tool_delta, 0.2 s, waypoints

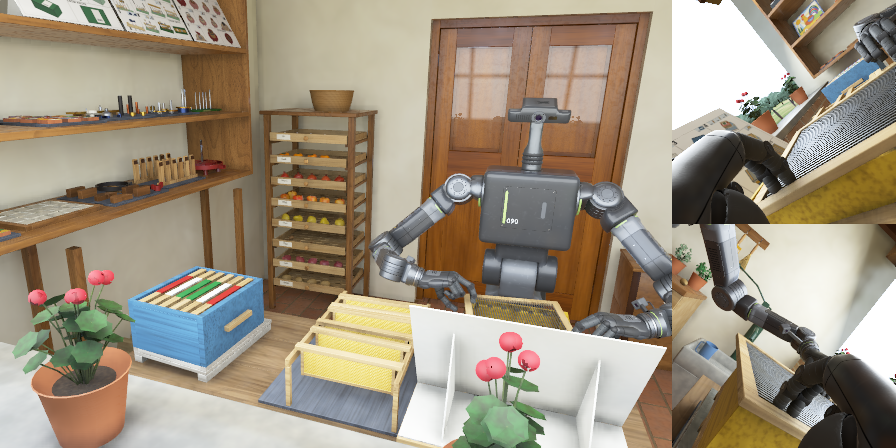R 371 596 1273, 59 77 -21, 73 -63 -26, 44, tips 15 18 124, 24 76 125, 6 78 126, -10 40 66, -21 39 59. L 600 596 1029, -63 78 0, 78 63 0, 45, tips 14 -18 124, 24 -77 125, 6 -78 125, -10 -40 66, -21 -39 59. Base. Camera 785, 0 27 96, 100 -1 0

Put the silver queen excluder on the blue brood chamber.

R494497497501503496496t500500500i500497500m500494499r500500500l499500499 L504505496500497496496t500500500i500501500m500507499r500500500l500500500 B500500500
